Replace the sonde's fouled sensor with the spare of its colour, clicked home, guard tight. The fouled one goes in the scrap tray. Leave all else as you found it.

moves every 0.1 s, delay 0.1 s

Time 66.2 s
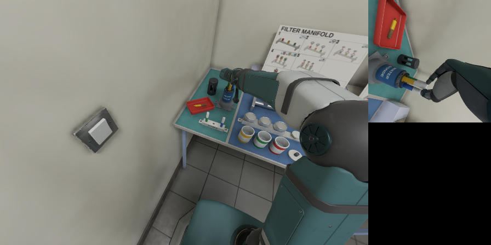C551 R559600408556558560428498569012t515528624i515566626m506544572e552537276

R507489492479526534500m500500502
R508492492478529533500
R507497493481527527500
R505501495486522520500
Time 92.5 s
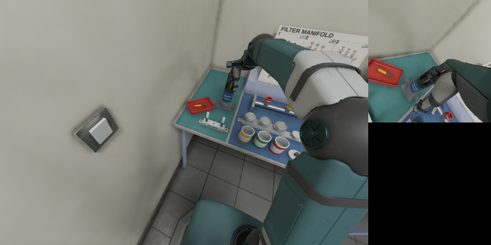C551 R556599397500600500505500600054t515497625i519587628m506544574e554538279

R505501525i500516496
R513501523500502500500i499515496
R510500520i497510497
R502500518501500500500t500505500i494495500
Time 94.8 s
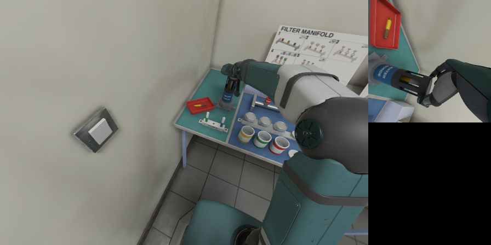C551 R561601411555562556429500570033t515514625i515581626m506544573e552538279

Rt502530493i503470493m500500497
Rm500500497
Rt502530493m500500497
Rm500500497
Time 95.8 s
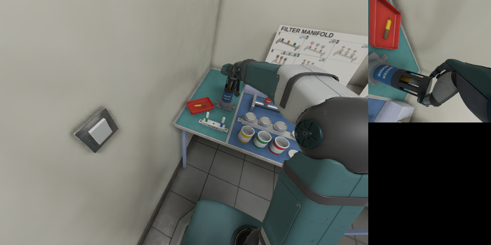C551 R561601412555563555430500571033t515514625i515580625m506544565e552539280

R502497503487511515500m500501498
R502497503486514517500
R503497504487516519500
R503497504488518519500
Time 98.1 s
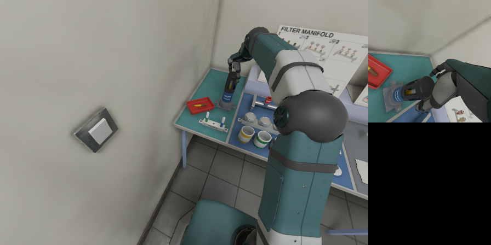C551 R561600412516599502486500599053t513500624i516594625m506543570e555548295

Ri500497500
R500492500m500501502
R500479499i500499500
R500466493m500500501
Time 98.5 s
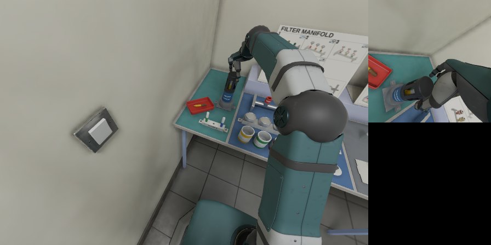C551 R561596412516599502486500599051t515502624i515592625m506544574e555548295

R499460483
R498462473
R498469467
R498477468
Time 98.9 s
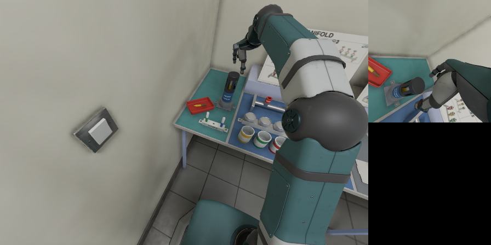C551 R561582403516599503486500599051t515501624i515592625m506543574e554542286

R499483473
R499488482
hold
R500499498
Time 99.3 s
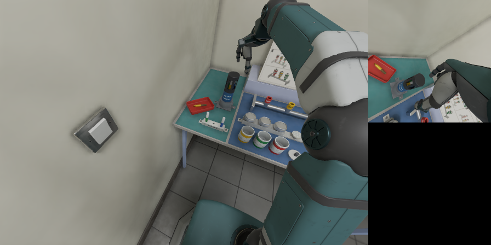C551 R560576395516599503486500599051t515501624i515592625m506543574e554538278

hold
hold
hold
hold
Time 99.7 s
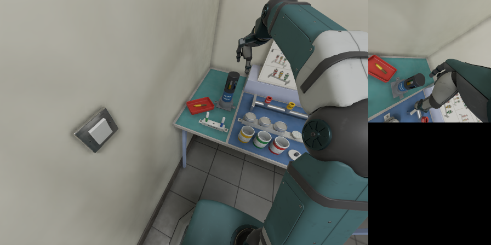C551 R560576395516599502486500599051t515501624i515592625m506543574e554538278

hold
hold
hold
hold
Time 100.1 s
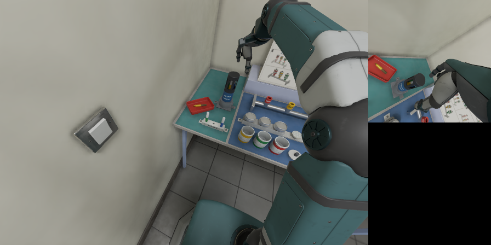C551 R560576395516599502486500599051t515501624i515592625m506543574e554538278

done
